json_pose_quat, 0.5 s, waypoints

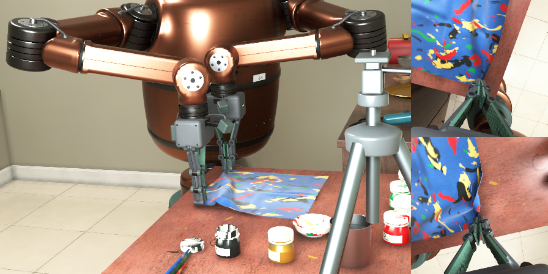R 501 -269 25, 0 0 -100, 72 -70 0, 2. L 334 -110 26, 0 0 -100, -70 -72 -1, 2. Camera 1716 -796 511, -88 40 -26, 43 90 -7
{"right": {"position": [0.501, -0.269, 0.025], "rotation": [0.001, -0.921, -0.390, -0.001], "gripper": 0.002}, "left": {"position": [0.334, -0.110, 0.026], "rotation": [0.003, -0.926, 0.376, -0.002], "gripper": 0.002}}

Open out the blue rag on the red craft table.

{"right": {"position": [0.502, -0.269, 0.025], "gripper": 0.043}, "left": {"gripper": 0.000}}
